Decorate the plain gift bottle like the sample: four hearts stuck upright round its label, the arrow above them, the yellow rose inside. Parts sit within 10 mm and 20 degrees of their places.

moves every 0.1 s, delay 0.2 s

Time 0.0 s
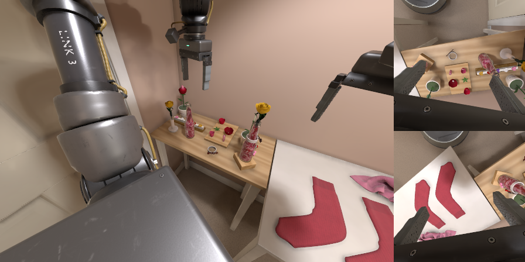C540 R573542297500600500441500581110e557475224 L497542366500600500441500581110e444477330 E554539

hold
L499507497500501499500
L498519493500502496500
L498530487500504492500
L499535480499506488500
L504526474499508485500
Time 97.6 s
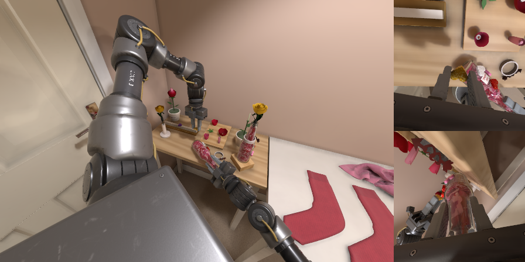C540 R514630352453516587449575459036e577622236 L498615391501600493587495451028e452512366 E554539

L508508471497454502500
L508505473496455502500
L507503477496460502500
L506501481497468502500
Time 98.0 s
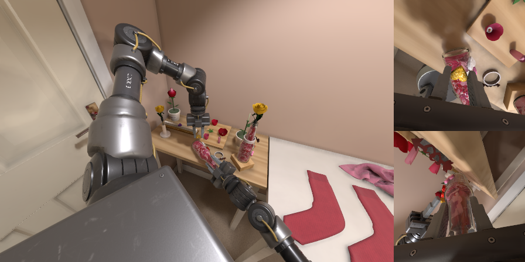C540 R514630352453516587449575459036e577622236 L501618379503600491600497509028e449516367 E554539

L504501488498481501500
hold
hold
hold
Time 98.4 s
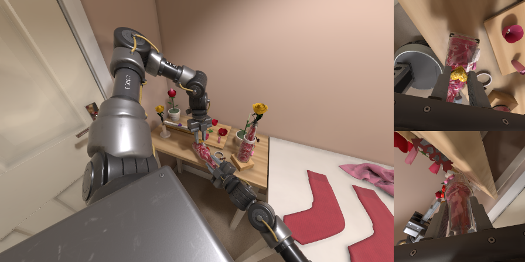C540 R514630352453516587449575459036e577622236 L503619372505599489590500544028e447518368 E554539

L501504499501500501500
L501509498502501501500
L501511498
L501510498501500500500
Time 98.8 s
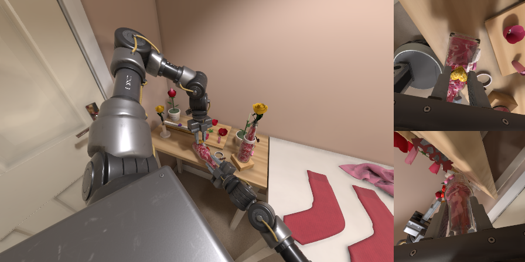C540 R514630352453516587449575459036e577622236 L504621372504599489590501544028e449518368 E554539

L500508498
L500506499
hold
L500501500500500500510
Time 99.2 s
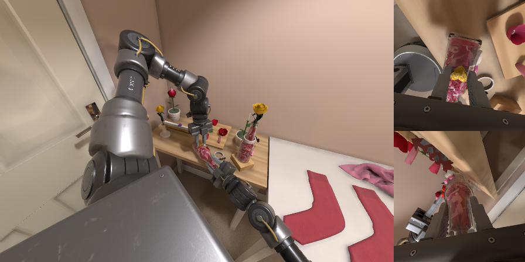C540 R514630352453516587449575459036e577622236 L504624371504599490590500544028e450520369 E554539

hold
L500500499
hold
L500499500
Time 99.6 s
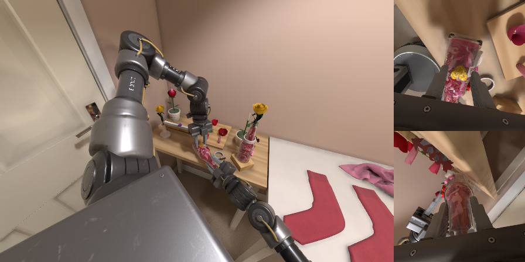C540 R514630352453516587449575459036e577622236 L504625372504599490590500544038e450520369 E554539

L500495500499500499500
L500492501498500499500
L499493501497500498500
L499497502497500498500
hold
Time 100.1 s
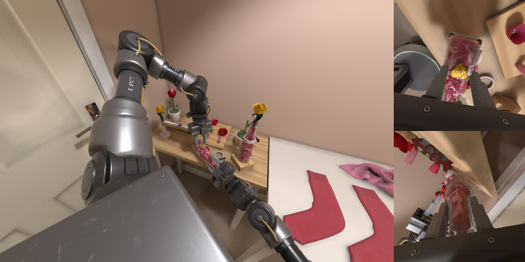C540 R514630352453516587449575459036e577622236 L504623372505599489590500544038e449520369 E554539

hold
hold
L500499499500500500471
hold
